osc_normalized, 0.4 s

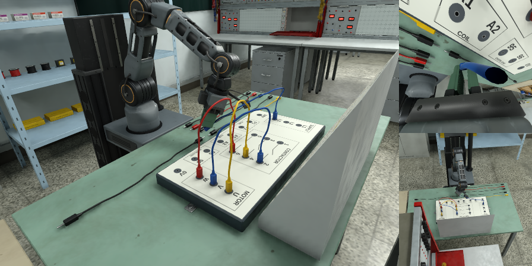R 438 -23 89, -23 -25 -94, 74 -67 0, 12. Base. Camera 906 -589 431, -59 66 -46, 76 64 -5

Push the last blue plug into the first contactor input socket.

[0.459, 0.200, 0.067, 0.341, -0.315, -0.024, 1.00, 0.000, 0.000, 0.000]
